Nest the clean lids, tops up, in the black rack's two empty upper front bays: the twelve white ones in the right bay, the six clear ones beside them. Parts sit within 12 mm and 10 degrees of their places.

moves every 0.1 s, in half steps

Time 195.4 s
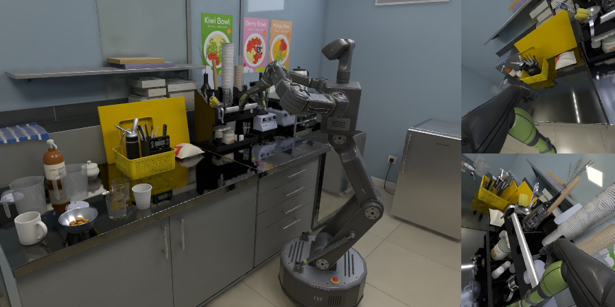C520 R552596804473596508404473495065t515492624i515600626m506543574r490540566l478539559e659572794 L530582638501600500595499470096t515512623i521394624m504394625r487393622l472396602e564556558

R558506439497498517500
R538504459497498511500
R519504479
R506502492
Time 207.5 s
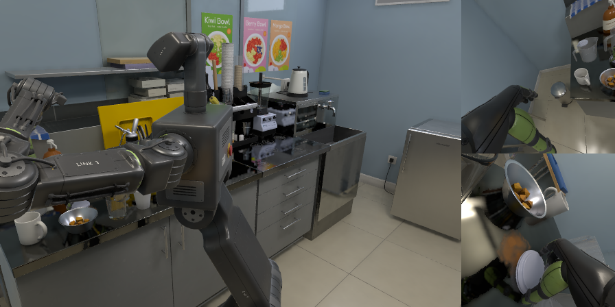C520 R336674558468594513460499408058t516495625i515592626m506544570r490540562l479539556e430606576 L368582432501600500599499485096t515512623i521394624m504394625r487393622l472396602e415556359

R503438500m500500497l500501498
R503412500i500496500m500500497r500501498
R503394500l500501498
R503388500
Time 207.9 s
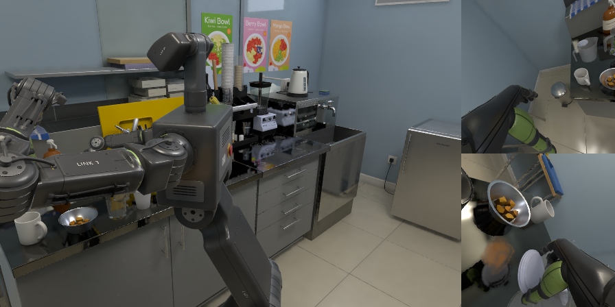C520 R336655558468594513460499408058t515496625i515593625m506544567r490541560l478541554e432599582 L368582432501600500599499485096t515512623i521394624m504394625r487393622l472396602e415556359

R501386499e501448524
R503386500e499446520
R510386505e502450520
R517390512499502499500e508454520
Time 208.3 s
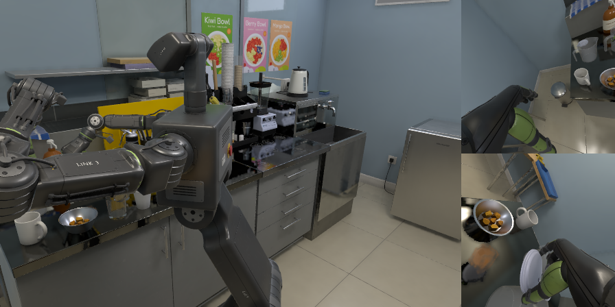C520 R337631559468594513460499408058t515496625i515593625m506544567r490541559l478541553e433587588 L368582432501600500599499485096t515512623i521394624m504394625r487393622l472396602e415556359

R525406518494508500500e519462523
R529422522491514503500
R529440525489522503500
R528454523486530502500
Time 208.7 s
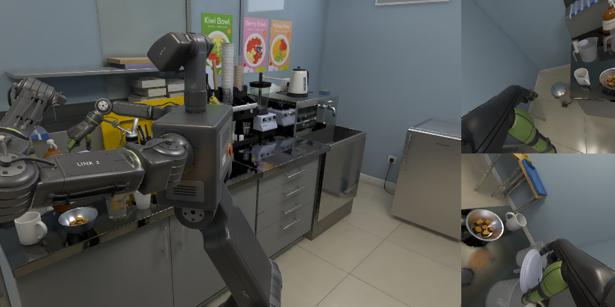C520 R342616563469594511448493415058t515496625i515593625m506544567r490541559l478541553e440581594 L368582432501600500599499485096t515512623i521394624m504394625r487393622l472396602e415556359

R530462524484534504500
R532464525483534505500
R535466528482534504500
R539470529483534502500
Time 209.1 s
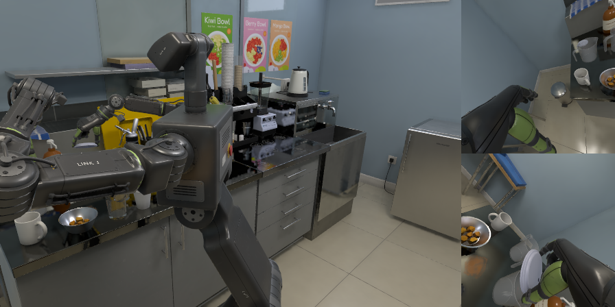C520 R349608569468595507428481433058t515496625i515593625m506544567r490541559l478541553e451579601 L368582432501600500599499485096t515512623i521394624m504394625r487393622l472396602e415556359

R540470531484532504500t500504501i500494501r500501499
R542470532484532504500
R543472534483534502500
R542472532482534504500
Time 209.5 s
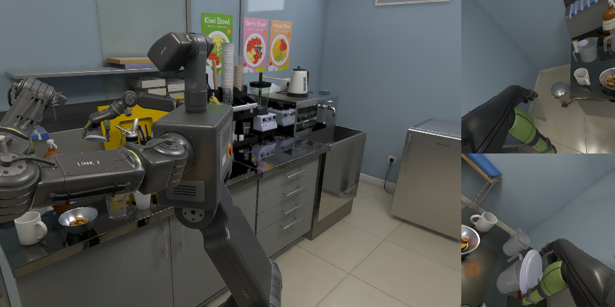C520 R358603577467594504415472456058t515495625i515592626m506544567r490542559l478541553e464576605 L368582432501600500599499485096t515512623i521394624m504394625r487393622l472396602e415556359

R540472531483532505500
R539474529486530502500
R529480522489524503500
R518486513493516501500
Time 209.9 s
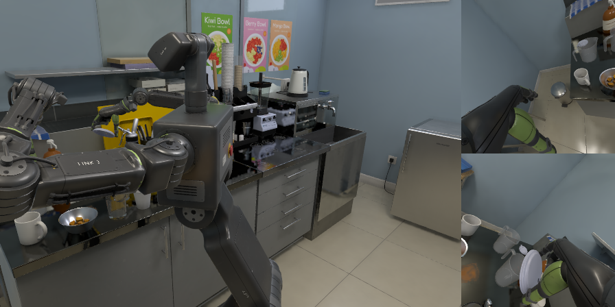C520 R365598582465594501409466477058t515495625i515592626m506544567r490542559l478541553e475573607 L368582432501600500599499485096t515512623i521394624m504394625r487393622l472396602e415556359

R508492506497508500500
R504494502
hold
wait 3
R503498497
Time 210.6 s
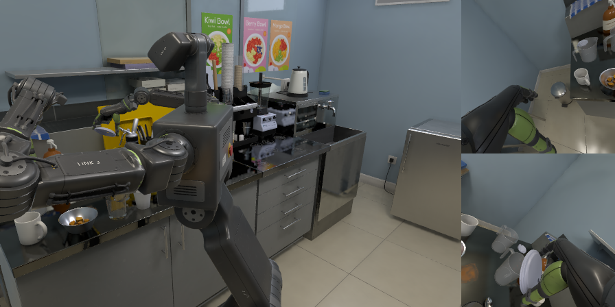C520 R365597583465594502408467479058t515495625i515592626m506544567r490542559l478541553e477572607 L368582432501600500599499485096t515512623i521394624m504394625r487393622l472396602e415556359

hold
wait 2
B499498500
B497494499
B495490499
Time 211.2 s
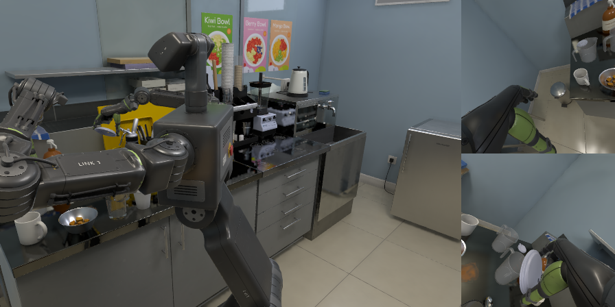C520 R366597584466594502408467479058t515495625i515592626m506544567r490542559l478541553e477572608 L369582433501600500599499485096t515512623i521394624m504394625r487393622l472396602e416556360

B492486499
R506500503499500501500 B490482498
R504498502 B488477498
B486474497
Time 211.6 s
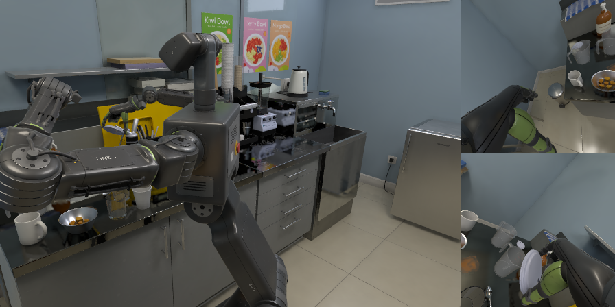C520 R373597592465594502408466480058t515495625i515592626m506544567r490542559l478541553e484572615 L375582442501600500599499484096t515512623i521394624m504394625r487393622l472396602e420556367

B484470497
B482467497
B480463497
B478460496
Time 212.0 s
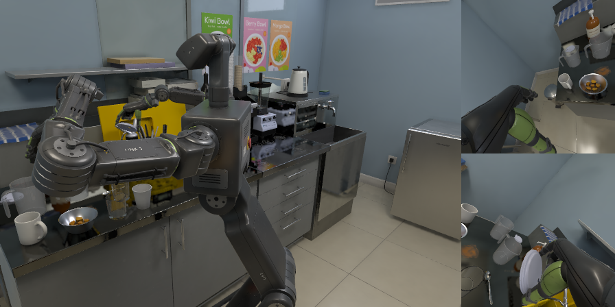C520 R384597607465594502408466481058t515495625i515592626m506544567r490542559l478541553e495572628 L385582456501600500599499483096t515512623i521394624m504394625r487393622l472396602e429556380

B476457495
B475454495
B473450495
B472448495
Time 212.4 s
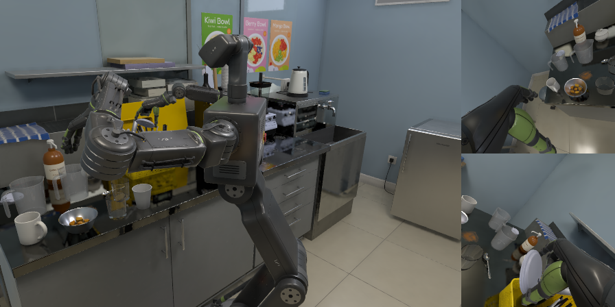C520 R401597627465594503408466482058t515495625i515592626m506544567r490542559l478541553e511572645 L399582476501600500598499482096t515512623i521394624m504394625r487393622l472396602e442556399

B471446495
B470443494
B468441494
B467440494
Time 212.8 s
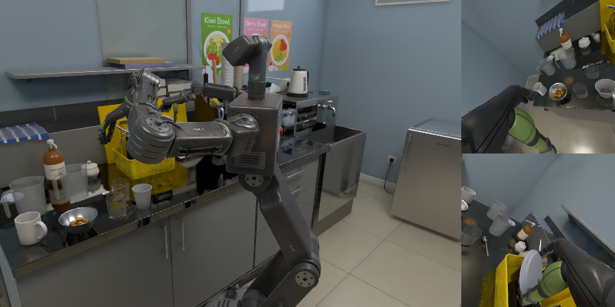C520 R421597651465594503407466484058t515495625i515592626m506544567r490542559l478541553e531572667 L416582500501600500598499480096t515512623i521394624m504394625r487393622l472396602e458556422

B466438494
B465436494
B465435493
B465435493
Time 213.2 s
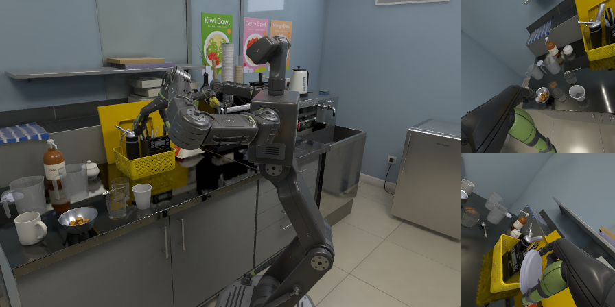C520 R444597677465594504407466485058t515495625i515592626m506544567r490542559l478541553e554572691 L437582527501600500598500478096t515512623i521394624m504394625r487393622l472396602e476556447

B464435493
B464434494
B464434494
B464434494
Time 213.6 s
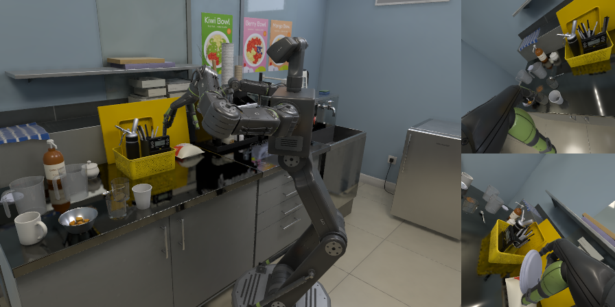C520 R468597704465594504407466487058t515495625i515592626m506544567r490542559l478541553e578572715 L458582554501600500597499476096t515512623i521394624m504394625r487393622l472396602e496556473

B464435493
B465435493
B466436493
R500498497 B466438494
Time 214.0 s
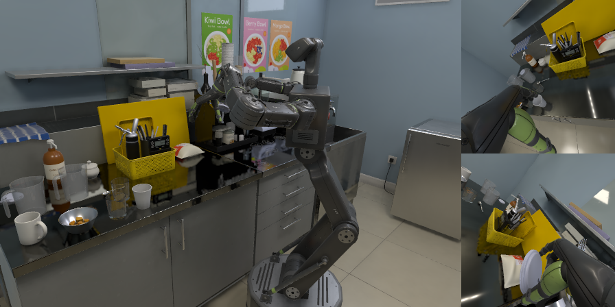C520 R492597730465594505407466489058t515495625i515592626m506544567r490542559l478541553e603572739 L479582580501600500597499474096t515512623i521394624m504394625r487393622l472396602e515556498

B467440494
B468441494
B469442494
B470445495
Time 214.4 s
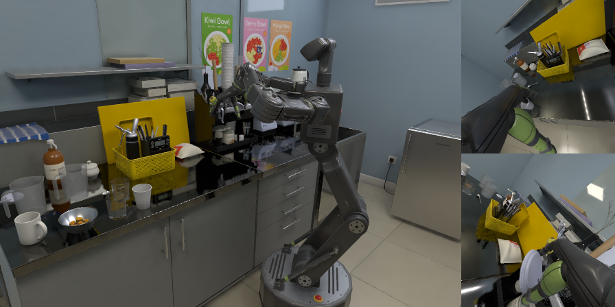C520 R515598752466594506406466491058t515495625i515592626m506544567r490542559l478541553e626573760 L499582603501600500596499473096t515512623i521394624m504394625r487393622l472396602e534556521

B472447495
B473450495
B474453495
B476456496
